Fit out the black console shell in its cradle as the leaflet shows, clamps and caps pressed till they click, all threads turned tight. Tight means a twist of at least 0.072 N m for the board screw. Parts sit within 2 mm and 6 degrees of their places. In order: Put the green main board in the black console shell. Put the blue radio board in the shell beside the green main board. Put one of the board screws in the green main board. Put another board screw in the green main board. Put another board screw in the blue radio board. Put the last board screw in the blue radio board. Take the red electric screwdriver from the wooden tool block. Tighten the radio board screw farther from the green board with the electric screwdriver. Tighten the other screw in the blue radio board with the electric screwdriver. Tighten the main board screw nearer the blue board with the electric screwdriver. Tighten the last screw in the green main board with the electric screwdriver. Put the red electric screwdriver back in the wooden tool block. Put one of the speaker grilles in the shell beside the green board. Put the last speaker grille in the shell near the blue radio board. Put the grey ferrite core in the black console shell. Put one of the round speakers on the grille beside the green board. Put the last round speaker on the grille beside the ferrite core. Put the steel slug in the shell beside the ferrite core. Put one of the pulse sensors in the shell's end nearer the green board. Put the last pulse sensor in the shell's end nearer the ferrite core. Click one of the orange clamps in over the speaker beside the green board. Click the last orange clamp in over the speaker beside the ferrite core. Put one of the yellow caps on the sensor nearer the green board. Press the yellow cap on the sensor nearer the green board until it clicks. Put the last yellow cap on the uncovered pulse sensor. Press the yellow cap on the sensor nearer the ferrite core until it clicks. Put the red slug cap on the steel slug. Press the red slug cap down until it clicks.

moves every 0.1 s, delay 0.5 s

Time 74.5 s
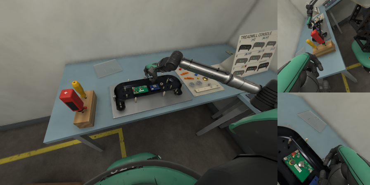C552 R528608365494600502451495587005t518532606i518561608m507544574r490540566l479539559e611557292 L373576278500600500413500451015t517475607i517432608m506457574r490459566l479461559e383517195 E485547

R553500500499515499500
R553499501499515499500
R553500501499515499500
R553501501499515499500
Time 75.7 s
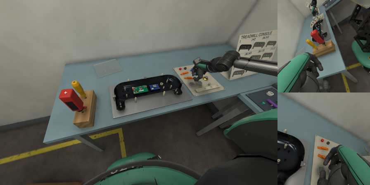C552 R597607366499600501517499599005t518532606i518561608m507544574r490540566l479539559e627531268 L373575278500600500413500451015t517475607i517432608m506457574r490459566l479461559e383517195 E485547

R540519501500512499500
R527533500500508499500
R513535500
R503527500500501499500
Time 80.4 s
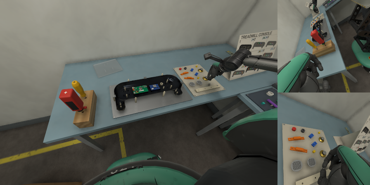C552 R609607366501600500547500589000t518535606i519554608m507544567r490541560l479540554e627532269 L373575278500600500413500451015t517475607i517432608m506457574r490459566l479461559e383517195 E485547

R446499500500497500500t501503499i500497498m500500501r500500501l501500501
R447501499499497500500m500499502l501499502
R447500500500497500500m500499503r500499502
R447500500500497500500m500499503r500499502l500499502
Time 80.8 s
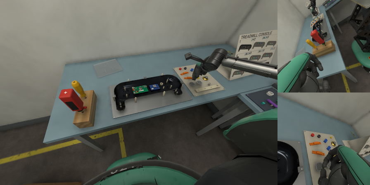C552 R588607366501600500544500590000t517535606i520554608m507545564r490542557l478542552e625540275 L373575278500600500413500451015t517475607i517432608m506457574r490459566l479461559e383517195 E485547

R446500500
R446502500500498500500e466519526
R449506500500497500500
R461520499
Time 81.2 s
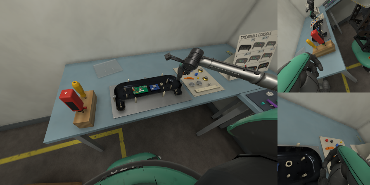C552 R565608366501600499540500592000t517535607i519554608m507545564r490542558l479541552e617551285 L373576279500600500413500451015t517475607i517432608m506457574r490459566l479461559e383517195 E485547

R475535499500499500500
R488536500500499500500r500500501
R497528500
R501515500t500504498m500500499r500500499
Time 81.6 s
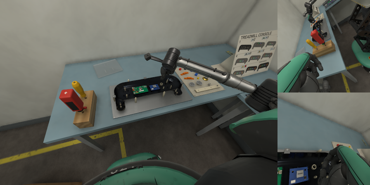C552 R538608366501600499536500593000t517535607i519554608m507544567r490541560l478540554e600563299 L373576279500600500413500451015t517475607i517432608m506457574r490459566l479461559e383517195 E485547

Rt500503498
Rm499500500r499500500
hold
R500500500m500500501
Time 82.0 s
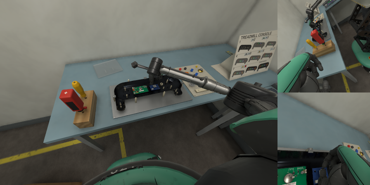C552 R529620366501600498534501594000t517535607i519554608m507544567r490541560l478540554e594569300 L373576279500600500413500451015t517475607i517432608m506457574r490459566l479461559e383517195 E485547

R500502500500500499500
R500504501500500498500
R500504501500500498500
R500503501
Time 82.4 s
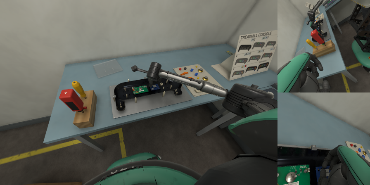C552 R529624366501600499534501594000t517535606i519554608m506544567r490541560l478540554e594570300 L373576279500600500413500451015t517475607i517432608m506457574r490459566l479461559e383517195 E485547

R500503500
R500504500
hold
hold
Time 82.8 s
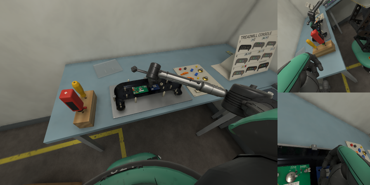C552 R529625366503600499534500594000t517535606i519554608m507544567r490541560l478540554e593571300 L373576279500600500413500451015t517475607i517432608m506457574r490459566l479461559e383517195 E485547

hold
R500501500
R500502500
R500502499
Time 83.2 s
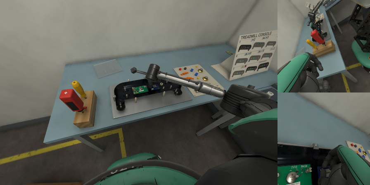C552 R529627366503600499534500594000t517535606i519554608m507544567r490541560l478540554e592571300 L373576279500600500413500451015t517475607i517432608m506457574r490459566l479461559e383517195 E485547

R500502499
hold
hold
hold
Rt500501499i500499499
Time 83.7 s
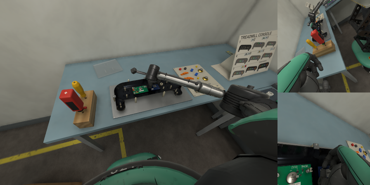C552 R529627367503600499534500594000t517535606i519554608m507544567r490541560l478540554e592571300 L373576279500600500413500451015t517475607i517432608m506457574r490459566l479461559e383517195 E485547

Rt500499500i500499500
Ri500501500
Rt500498500i500502500
Rt500497500i500503500
Rt500496500i499507500m500500502r500500502l500500502
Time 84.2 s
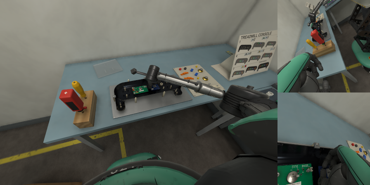C552 R529628366503600499534500594000t517535606i519554608m507544567r490541560l478540554e592572300 L373576279500600500413500451015t517475607i517432608m506457574r490459566l479461559e383517195 E485547

Rt500499500m500500504r500499503
Rt500501500m500500505r501498503
R501499500m500500504r500499503l500500502
R501498500m500500503r500500502
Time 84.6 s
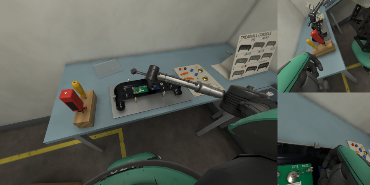C552 R529628366503600499534500594000t517534606i519555608m507544567r490541560l478540554e592572300 L373576279500600500413500451015t517475607i517432608m506457574r490459566l479461559e383517195 E485547

R500496500r500500502
R500494500r500500502l501500501
R500485500e502493504
R501472500e503489506
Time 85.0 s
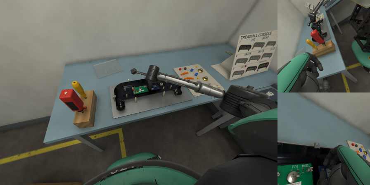C552 R529628366503600499534500594006t517531606i518561608m507543571r490540563l478540556e592572300 L373576279500600500413500451015t517475607i517432608m506457574r490459566l479461559e383517195 E485547

R507463500l500499501e508486503
R517460501e516483499
R531468501
R544483501500499500500
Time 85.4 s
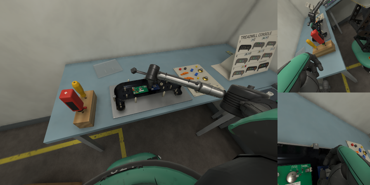C552 R529626366503600499534500594005t517532606i518562608m507543574r490540565l478540558e593571300 L373576279500600500413500451015t517475607i517432608m506457574r490459566l479461559e383517195 E485547

R552494501
R554499502500499500500
R554500502500499500500
R553500501500499501500
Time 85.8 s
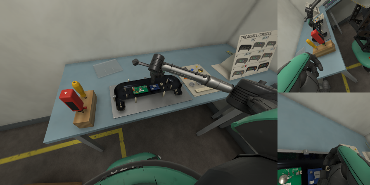C552 R532612366503600499534500594005t517532606i518562608m507543574r490540566l478539559e597565301 L373576278500600500413500451015t517475607i517432608m506457574r490459566l479461559e383517195 E485547

R553500501500499501500
R553500501500499501500
R553499502500499500500
R554499502500499500500
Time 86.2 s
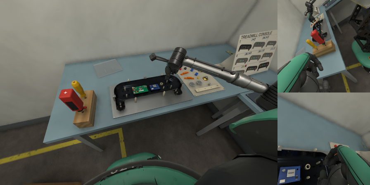C552 R553607367503600499533499594005t517532606i518562608m507543574r490540566l478539559e611557291 L373575278500600500413500451015t517475607i517432608m506457574r490459566l479461559e383517195 E485547

R553500501500499501500
R553500501500499501500
R554500502
R554500502501499500500
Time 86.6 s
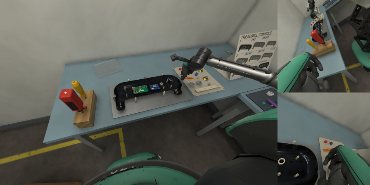C552 R577607367502600499531500595005t517532606i518562608m507543574r490540566l478539559e622545279 L373575278500600500413500451015t517475607i517432608m506457574r490459566l479461559e383517195 E485547

R553500501501498500500
R553500501
R553500502500499501500
R553502502
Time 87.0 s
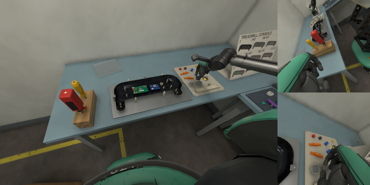C552 R600607368501600499530500595005t517532606i518562608m507543574r490540566l478539559e627534270 L373575278500600500413500451015t517475607i517432608m506457574r490459566l479461559e383517195 E485547

R547511501
R535527501501499500500
R520535501
R508532500
